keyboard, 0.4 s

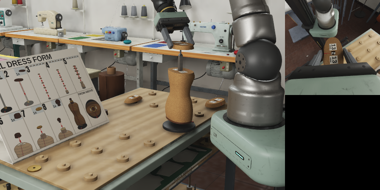R 127 186 1275, 29 71 -64, -91 0 -41, 70. Base. Camera 492, 0 27 96, 100 1 0

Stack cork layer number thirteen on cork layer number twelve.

> f26 s1 x8
